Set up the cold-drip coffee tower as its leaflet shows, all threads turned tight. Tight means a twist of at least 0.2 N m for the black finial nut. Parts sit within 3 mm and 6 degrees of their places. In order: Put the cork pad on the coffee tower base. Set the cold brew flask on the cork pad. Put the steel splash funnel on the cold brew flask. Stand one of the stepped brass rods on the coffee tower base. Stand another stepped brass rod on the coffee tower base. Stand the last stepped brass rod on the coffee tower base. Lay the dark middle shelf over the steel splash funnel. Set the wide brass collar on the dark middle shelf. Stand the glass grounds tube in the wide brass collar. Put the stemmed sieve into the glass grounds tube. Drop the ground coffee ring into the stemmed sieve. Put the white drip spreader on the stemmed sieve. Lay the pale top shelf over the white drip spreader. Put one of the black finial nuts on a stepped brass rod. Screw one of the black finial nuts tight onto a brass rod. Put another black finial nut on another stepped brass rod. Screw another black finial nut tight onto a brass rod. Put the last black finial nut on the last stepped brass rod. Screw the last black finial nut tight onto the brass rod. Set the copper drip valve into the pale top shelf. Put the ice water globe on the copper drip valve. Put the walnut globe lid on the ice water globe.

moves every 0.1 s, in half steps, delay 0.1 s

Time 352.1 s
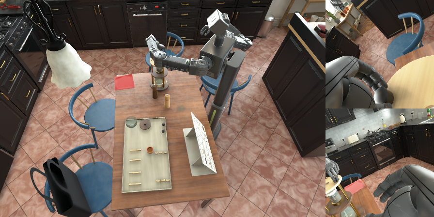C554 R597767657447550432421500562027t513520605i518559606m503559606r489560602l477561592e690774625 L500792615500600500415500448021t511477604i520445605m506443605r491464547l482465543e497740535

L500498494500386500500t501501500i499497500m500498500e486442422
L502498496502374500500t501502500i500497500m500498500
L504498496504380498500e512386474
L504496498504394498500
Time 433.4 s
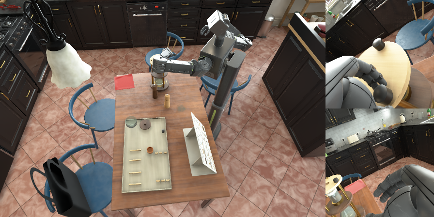C554 R597767657447550432421500562027t513520605i518559606m503559606r489560602l477561592e690775626 L503792585501600498552498415029t512482604i521440605m506439605r492466554l482467548e497718497

L502498502502372504500l500500501e505460624
L502498502500372502500l500500501e529422646
L502498498498372502500e553402656
L500498496496372502500e575402656
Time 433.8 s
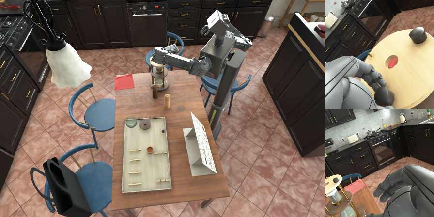C554 R597767657447550432421500562027t513520605i518559606m503559606r489560602l477561592e690775625 L503792586502600501597499475030t512482604i520439605m506439605r492466555l482467549e497714515

L500496494496372502500e581420641
L500496496496394504500e569448608
L500494496498434502500
L500498496
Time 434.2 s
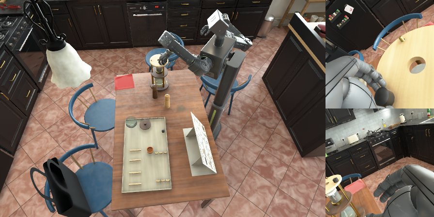C554 R598767657447550432421500562027t513520605i518559606m503559606r489560602l477561592e690775625 L503792586500600500591500542030t512482604i520439605m506439605r492466555l482467550e509700538

L500498496
hold
hold
L502500498500502500500t500495500i500505500m500505500
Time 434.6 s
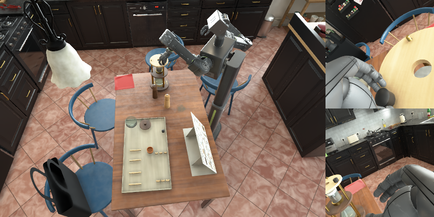C554 R597767657447550432421500562027t513520605i518559606m503559606r489560602l477561592e690775625 L503791586500600500587500549030t512482604i520439605m506439605r492466555l482467550e511699541

L502500496500504500500
L502500496500508500500i500505500m500505500
L500498496500518500500t501496499i500501499m500501499e504490496
L498498496500552500500t501485496i499505498m499505497r500500498l500500499
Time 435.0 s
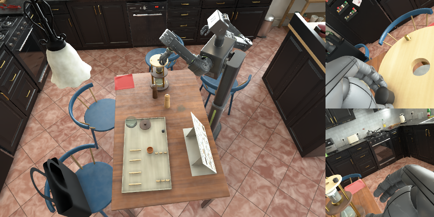C554 R598767657446550432421500562027t513520605i518559606m503559606r489560602l477561592e690775625 L503792586500600500589500546022t512479605i520444605m506444605r492466555l482467550e511699541

L498498496500590500500t502482494i499507498m499507497l500500498
L502500494500618500500r500500497e475492420
L504500494502628500500t501480493i499510497m500508497l501500498e447528382
L504500496502630498500t501478492i499513496m500509496r500500498l501500498e429570350
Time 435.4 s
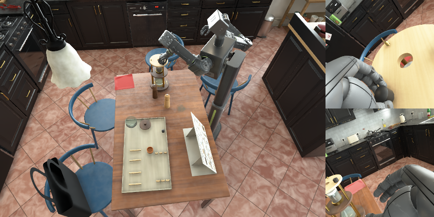C554 R598767657446550432421500562027t513520605i518559606m503559606r489560602l477561592e690775625 L503792586500600499600500495018t514475604i519443605m505445604r492466553l482467548e510697534

L502498496502630498500t500477490i499514495m500510495r500500498e431600332
L500498496502630500500t501473489i498516495m500513495r500500498l500500498e449612334
L498498496504630502500t500475490m500512496r500500498l500500498e473604356
L498498496504624500500t500477491i498514496m500511496r500500498e489580388
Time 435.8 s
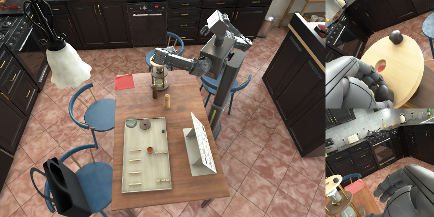C554 R597767657447550432421500562027t513520605i518559606m503559606r489560602l477561592e690775625 L504792586501600498567498426017t514475604i519444605m505446604r492466551l483467546e498710508

L500500494502620500500t500480493i499511497m500509497r500500498l500499498
L498500496504612500500t499484495i500509498m500507498r500499498e502522466
L496500500504606500500t499488496i500507498m500506498e494546480
L496500500504602498500t498490497i500506498m500504498l500499499e488572490
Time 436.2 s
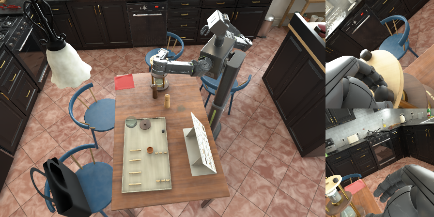C554 R598767657446550432421500562027t513520605i518559606m503559606r489560602l477561592e690775625 L503792585499600498503498400018t513475604i520444605m505446605r492466548l482466544e497719494

L498500498502610498500t499493498i499505499m500503499r499499499
L500498496502622496500
L502498498502630496500t500488496i499508498m500506498
L502500498502632496500t500485495i499510497m500508497r500499500e487528586
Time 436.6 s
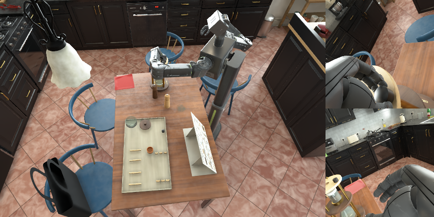C554 R597767657447550432421500562027t513520605i518559606m503559606r489560602l477561592e690775626 L503792585498600499440498420019t512476604i520444605m505445605r491465547l482465543e495731496

L504500500502632496500e491504608
L504498498500620498500t500484495i499510497e499474610
L504498498500582498500t501484495
L502498496500542500500m500508497e504478542
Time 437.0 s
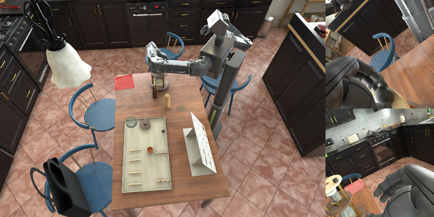C554 R597767657446550432421500562027t513520605i518559606m503559606r489560602l477561592e690774625 L503792586500600500402500483017t512475604i520445605m505446604r492464547l482465543e493733512

L500498496
hold
hold
Lt502485496i498509498m500507498
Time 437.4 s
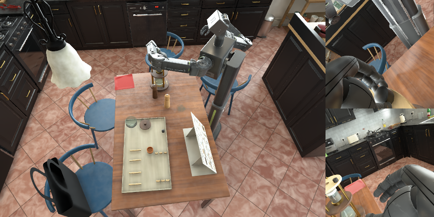C554 R597767657447550432421500562027t513520605i518559606m503559606r489560602l477561592e690775625 L503792586500600501400500494017t511475604i520445605m505446604r492464547l482465543e494731517

L500498496500496500500t501490497i499506498m500505498
L500498496500482500500t500497500i500502500m500501500
L500500496500462500500t500501500i500499500m500499500
L500500496500428500500t500501500i500498500m500499500
L502500496500400500500t501501500i500498500m500498500e503482420
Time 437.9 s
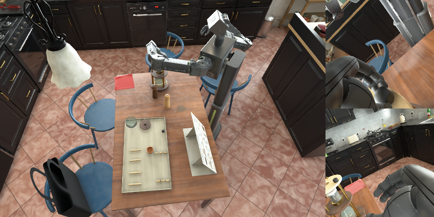C554 R597767657447550432421500562027t513520605i518559606m503559606r489560602l477561592e690775625 L503792586500600500401500484020t511477604i520444605m505444605r492464547l482465543e494730515

L502498496500380500500t501502500i500497500m500498500
L502498496502374500500t501503500i500497500m500498500e515454418
L502498496502374500500m500498499e520448432
L502498498504378500500i500500499
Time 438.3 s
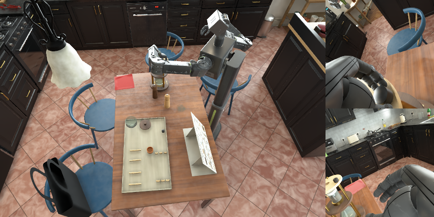C554 R597767657447550432421500562027t513520605i518559606m503559606r489560602l477561592e690775625 L503792586499600499431498428025t511479604i520441605m505442605r492464547l482465543e494726501

L504496500504392500500i500501500m500500499e526410496
L504494500504408500500e524416512
L506496498502420498500m500501500e510466504
L508498498502412498500m500500501r500500501l500500501e492536484
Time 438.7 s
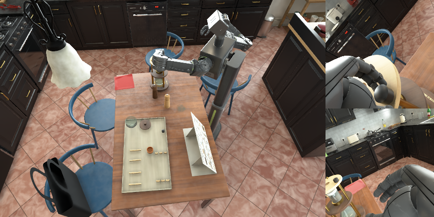C554 R597767657447550432421500562027t513520605i518559606m503559606r489560602l477561592e690775625 L503792586499600499491499400027t512481604i520441605m505441604r492464547l482465543e498712498

L502498498502394500500t500501500i500499500m500499501l500501503e478578486
L496496498504378504500r500502505
L494494500504372504500e482530560
L498496502502372504500l500500501e495480604
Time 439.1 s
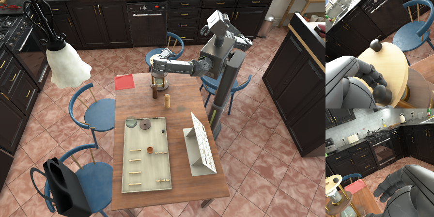C554 R597767657447550432421500562027t513520605i518559606m503559606r489560602l477561592e690774626 L504792585501600498548498412028t512481604i520440605m505440605r492465549l482466545e496720497

L502498502500372502500t501500500r500500502l500500501e513438634
L502498500498372502500r500500502l500500502e537408654
L500498498498372502500e561398660
L498496496496370504500t500501500i500499500r500500502e575408652
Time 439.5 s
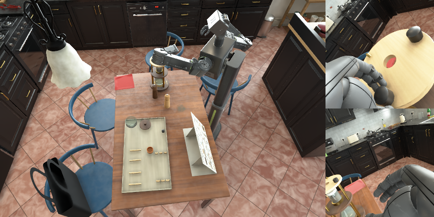C554 R597767657447550432421500562027t513520605i518559606m503559606r489560602l477561592e690775626 L503792586502600500595498470029t512481604i520440605m505440605r492466553l482466547e498713517

L498496494496372504500l500500501e577432634
L500494496498400502500l500500501e557462592
Lr500500501l501501502
L502498496498478500500
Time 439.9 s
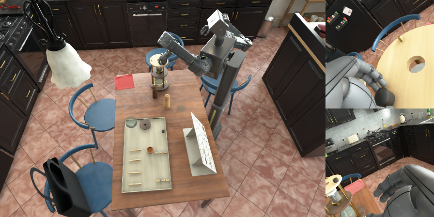C554 R598767657447550432421500562027t513520605i518559606m503559606r489560602l477561592e690775625 L503792586500600500591500541030t512482604i520439605m505440605r492466555l482466548e509700539

hold
hold
Lt500499500i500501500m500501500
L500498500500502500500t500495500i500505500m500504500
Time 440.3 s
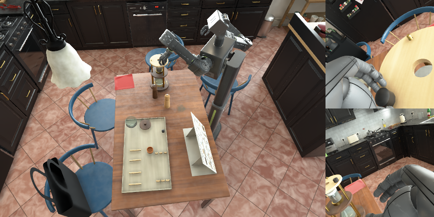C554 R597767657447550432421500562027t513520605i518559606m503559606r489560602l477561592e690774625 L503792585500600499587500550030t512482604i520439605m505440605r492466556l482467550e511700541

L500498498500508500500
L500498498502518500500i500505500m500504500
L500500496502554500500t501497500i499501500m500501500
L500500496502590500500t502485496i499506498m500506498r500500498l500500499e492480450
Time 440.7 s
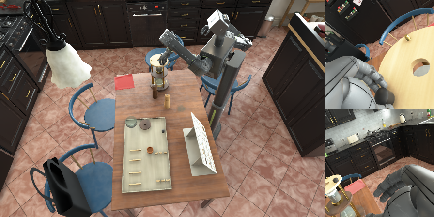C554 R598767657446550432421500562027t513520605i518559606m503559606r489560602l477561592e690775625 L503792586500600499589500546023t512479604i520444605m505444605r492466556l482467550e511700541

L502500494500618500500t503475491i498510497m500510496l500500498e475492420
L504500494500628500500t502473489i498512496m499512495r500500497e449528384
L504500494500632498500i498513496m499513495l501500498e429574348
L502500496502632500500t500477491r500500498l501500498e433602334
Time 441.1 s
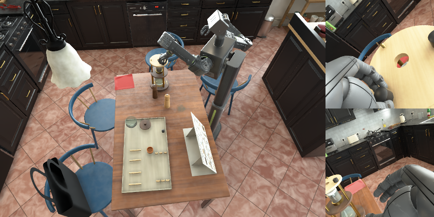C554 R598767657446550432421500562027t513520605i518559606m503559606r489560602l477561592e690775625 L503792586500600499599500487017t515475604i520445605m505445605r492466554l482467548e507699529

L498498494502630500500t499480492i499512496m500512495r500500498e451612334
L498498494502630500500t498482494i499509498m501509497r500500498l500500498e475598356
L498500494502624500500t498486495i499507498m501507497r500500498l500500498
L500500494504618500500t497489497i499505499m500505498r500500498
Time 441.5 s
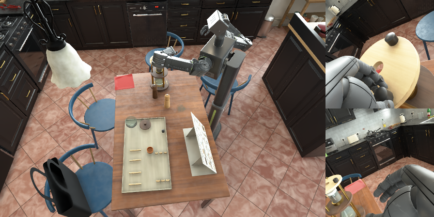C554 R597767657447550432421500562027t513520605i518559606m503559606r489560602l477561592e690774625 L504792586501600498561498420017t515475604i520446605m505446605r492467551l483467546e497716502

L498500496504608500500t497492498i500504499m500505499r500500498l500499498e506500472
L496498498504600500500t497494498i500503499m500504499r500499498
L494498500504598500500m500505498
L496500500504608498500m500505498l500499499
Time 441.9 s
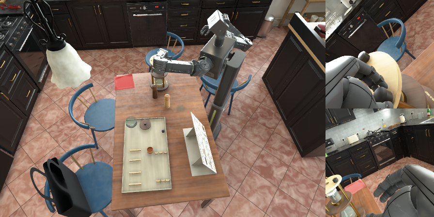C554 R598767657446550432421500562027t513520605i518559606m503559606r489560602l477561592e690775625 L504792585499600498498498400018t513476604i520446605m505444605r492466549l482466544e497718495

L498500498502620496500t499490498i499505499m500506498r499499499
L502498498502628496500t500485496i499507498m500508497e480566558
L502498498502630496500t500483495i499508498m500509497
L504500498502632496500t500484495r500499499e489528600
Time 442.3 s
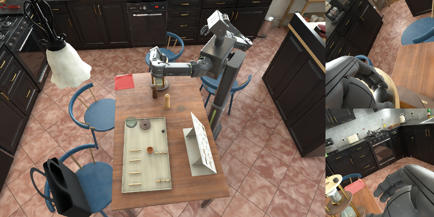C554 R597767657447550432421500562027t513520605i518559606m503559606r489560602l477561592e690775626 L503792585499600499436498424018t513476604i520446605m505445605r491465548l482465543e494730499

L504500498500628498500t499486495i499506498e497498612
L504498500500592498500t499488496m499507497r500499499e503482588
L502498500500550498500t499489497i499504499m499506498
Lm500507498
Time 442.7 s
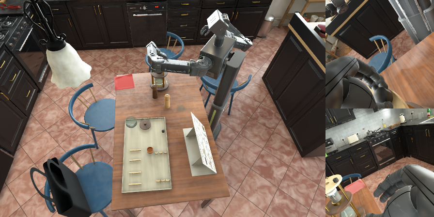C554 R597767657446550432421500562027t513520605i518559606m503559606r489560602l477561592e690774625 L503792586500600500401500486018t513476604i520447605m505445605r491464547l482465543e493732515

L500498496500504500500t500487497i499505499
Lt500487496
L500498496500498502500t500490497i499504499m500506498
L502500496500486500500t500496499i500502499m500502499
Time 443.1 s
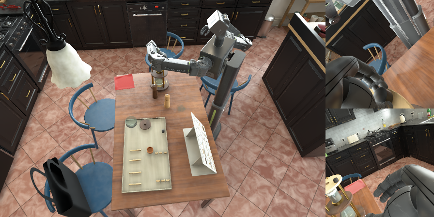C554 R597767657447550432421500562027t513520605i518559606m503559606r489560602l477561592e690775625 L503792586500600500400501493018t513476604i520446605m506445605r491464547l482465543e494731517

L502500496500468500500t500501500i500499500m499500500
L500500496500436500500t500501500m500499500e500490448
L500500496500404500500t500502500i500498500m500498500
L500498496500384500500t501502500i500497500m500498500e507474412
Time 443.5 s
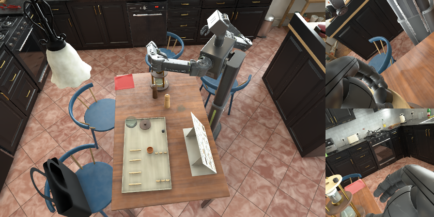C554 R597767657447550432421500562027t513520605i518559606m503559606r489560602l477561592e690775625 L503792586500600500403500476021t512477604i520445605m505443605r491464547l482465543e493730513

L502498496502376500500t500504500i500496500m500497500e513462416
L502498496502374500500m500497500
L502498498502374500500t500502500e524426458
L504496500504388500500m500499500
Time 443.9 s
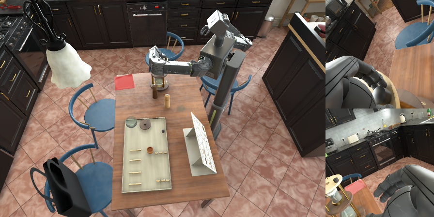C554 R597767657447550432421500562027t513520605i518559606m503559606r489560602l477561592e690775625 L503792585499600499442498418028t513481604i520441605m505440606r491464547l482465543e495724499

L504496500504406500500m500501500e528406518
L506496498502422498500e516450510
L508498498500418498500r500500501l500500501e494524486
L502498498502400500500i500499500r500500503l500501503e478578478
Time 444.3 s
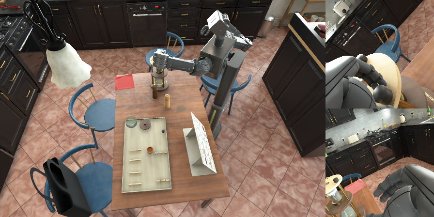C554 R598767657447550432421500562027t513520605i518559606m503559606r489560602l477561592e690775626 L503792586500600499500499400029t513481604i520441605m505439605r491464547l482465543e499710499

L494496498504382504500r500501503
L492496498504372504500
L496496500502370504500r500500502l500500501e489502590
L502498502502372502500r500500502l500500501e505458624
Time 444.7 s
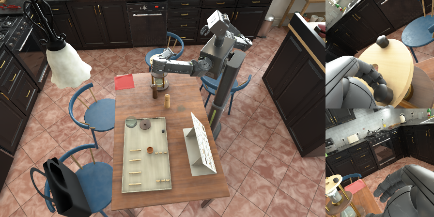C554 R597767657447550432421500562027t513520605i518559606m503559606r489560602l477561592e690775626 L503792585501600499560499420029t513481604i520440605m505439606r491465550l482466545e496721499

L504498502500372502500l500500502e527420648
L502498500498372502500t500501500r500500502l500500502e551402658
L500498496496372502500e573402656
L498496494496372502500r500500502l500500501e585416643
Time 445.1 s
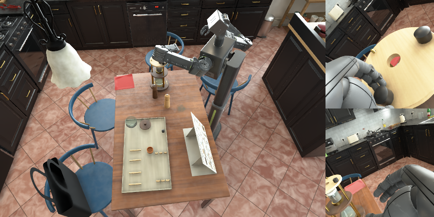C554 R597767657447550432421500562027t513520605i518559606m503559606r489560602l477561592e690774625 L503792586502600501599498484029t513481604i520440605m505440606r492465552l481466547e499711521

L500494494496394504500l500500501e571446608
L500494496498434502500
Lr500500501l501500501
hold
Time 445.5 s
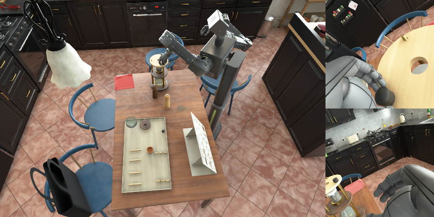C554 R598767658447550432421500562027t513520605i518559606m503559606r489560602l477561592e690775625 L503792586500600500589500545030t513482604i520440605m505440605r492465554l481466548e511700540

Lr500501501
L502500498
Lt500495500i500504500m500505500r500501501l500501501
L502500498500502500500
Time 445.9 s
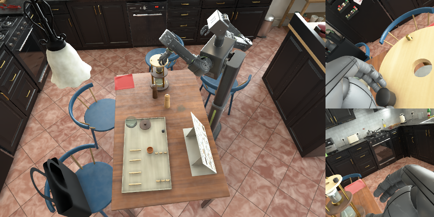C554 R597767657447550432421500562027t513520605i518559606m503559606r489560602l477561592e690775625 L503792586500600500588500548030t513482604i520440605m505440605r492466555l482466549e511700541

L502498498500504500500i500504500m500505500
L500498496500510500500i500501500m500502499
L500498496500534500500t501486496i499506498m500506497r500500498l500500499
L500500496500574500500t502476491i499511497m499511495l501500498e496480464
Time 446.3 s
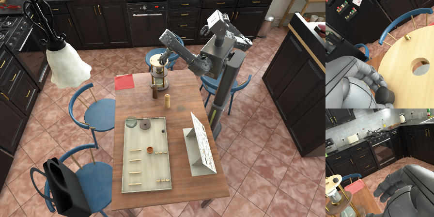C554 R597767657446550432421500562027t513520605i518559606m503559606r489560602l477561592e690775625 L503792586500600500589500546022t513478605i520443605m505445605r492466555l482467550e511700541

L502500496500606500500t501481494i499508498m499508497r500500497
L504498496500624500500t501481493i499510497m499509496l501499498e461506402
L504500496502628498500t501480492i498512496m500510496r500500498l501500498e435550364
L502500496502630498500t501479492r500500498e427588336
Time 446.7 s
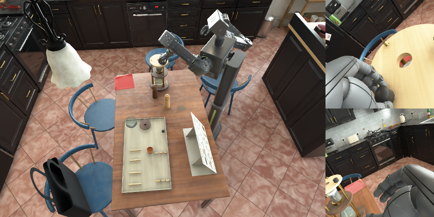C554 R598767657446550432421500562027t513520605i518559606m503559606r489560602l477561592e690775625 L503792586500600499600500495018t513475604i520444605m504447604r492466553l482467548e509697532

L500498496502630500500i498513496m500510496r500500498l500500498e439608328
L500498494502630500500t501480493i499512497m500510497r500500498l500500498e461614340
L498500494504626500500t501481494i499511497m500509497r500500498e483590372
L498500494504622500500t500483494m500508497r500500498l500500498e497556412
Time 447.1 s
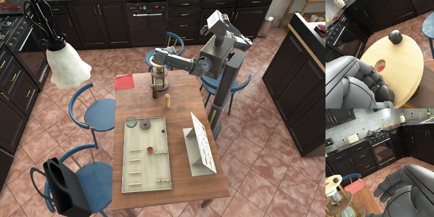C554 R597767657447550432421500562027t513520605i518559606m503559606r489560602l477561592e690775625 L504792586501600498567498426017t513475604i519444605m504447604r492466551l482467546e497713505

L500500494504616500500t500486496i499508498m500506498r500499498
L498500498504608500500t499489497i499507498m501505498l500499499e498532476
L496498500504602500500t499491498i499506499m501504499e492558486
L496500500502606498500t499492498i499505499r500499499
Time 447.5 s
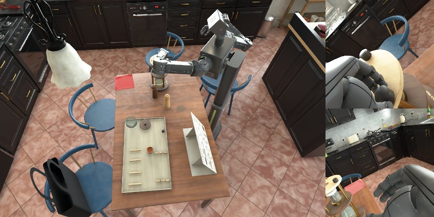C554 R598767657446550432421500562027t513520605i518559606m503559606r489560602l477561592e690774625 L504792585499600498502498400018t513476604i520444605m505447605r492466548l482467544e497720494

L500500496502616496500i499506499m500504499l500499499
L502500496502626496500t500493498i499506499m500504499
L504500498502630496500i499505499m500503499r499499499e485542578
L504500498502632496500t500494499e489518596
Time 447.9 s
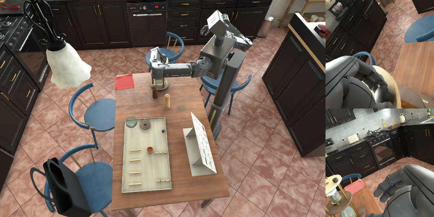C554 R597767657447550432421500562027t513520605i518559606m503559606r489560602l477561592e690775626 L503792585498600499440498420018t513476604i520444605m505446605r492465548l482465543e494732497

L504500498500630496500t500494499r500499500e495488616
L502498498500604498500l500500501e501476600
L502498498500562498500
Li500504499
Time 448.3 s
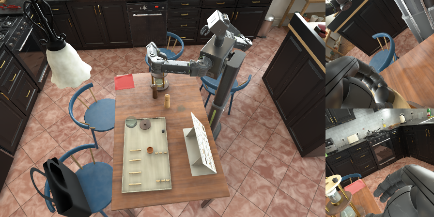C554 R597767657447550432421500562027t513520605i518559606m503559606r489560602l477561592e690775625 L503792586500600501402500483019t512477604i520444605m505447605r492464547l482465543e493732514

hold
Lt500494498m500502499r500500501
Lt500495499i499503499r500501501
Ll501500501
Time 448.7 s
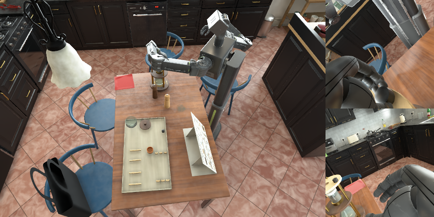C554 R597767657447550432421500562027t513520605i518559606m503559606r489560602l477561592e690775625 L503792586501600501400501494019t512477604i520445605m505447605r492464548l482465543e494732517

Lt501494499
L500500496500490500500t500497500i500502500m500501500
L500500496500474500500t500500499i501500500m500499500r500499500l499500499
L500500496500444502500t500501500i500499500e500488456
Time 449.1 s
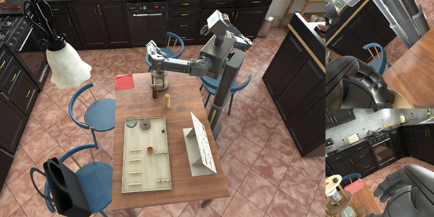C554 R597767657447550432421500562027t513520605i518559606m503559606r489560602l477561592e690775625 L503792586500600500400501492019t512477605i520444605m505446605r492465549l482465544e494732517

L500500496500412502500t500502500i500498500m500498500
L500498494500386500500t501503500i500497500m500498500e507470412
L502498494502374498500t501504500i500496500m500497500
L502496496502372500500m500497500
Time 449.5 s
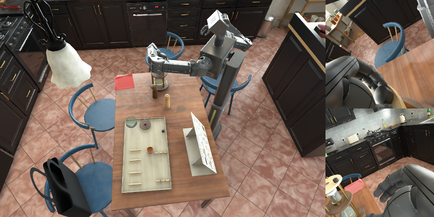C554 R597767657447550432421500562027t513520605i518559606m503559606r489560602l477561592e690775625 L503793586499600499414499450024t512479604i520442605m505443605r492464548l481465543e494729506

L502498498502376500500m500498499
L502496500504386500500e524416484
L504496500504400498500m500499500r500501501l501500501e524416504
L506496498504414498500e514454502
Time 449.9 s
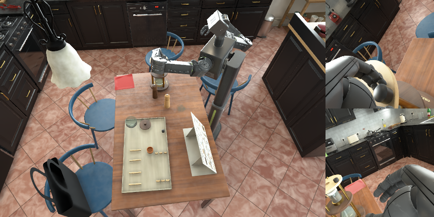C554 R597767657447550432421500562027t513520605i518559606m503559606r489560602l477561592e690775626 L503793585499600498471498404030t512482604i520440605m505440605r492464548l481465543e497718497

L508498498502418498500r500500502l501501502e500506492
L504498498502402500500r499500503l500501503
L498498500502384502500l500501502
L496496500502372504500e484524556
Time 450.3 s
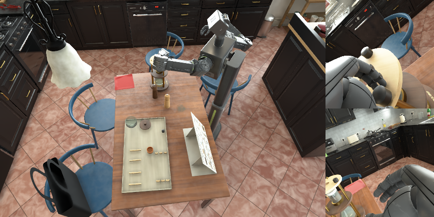C554 R597767657447550432421500562027t513520605i518559606m503559606r489560602l477561592e690775626 L504793585501600498523498403030t512482604i520439605m505439605r492464551l482466545e498715496

L498496502502370504500r500500502l500500501
L500496502502370504500l500500502e503472618
L502498502500370502500e525434644
L502498498498370502500e551406658
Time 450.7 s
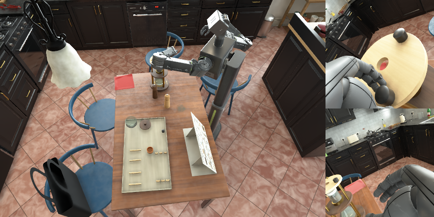C554 R597767657447550432421500562027t513520605i518559606m503559606r489560602l477561592e690775626 L503792586501600500584499446030t512482604i520439605m505439605r491465553l481466547e496718508

L502498496496370502500r500501501l501500501e573404660
L500496494496368504500e581422643
L500496496498378504500e573450618
L500496496498416502500r500501501l500500501
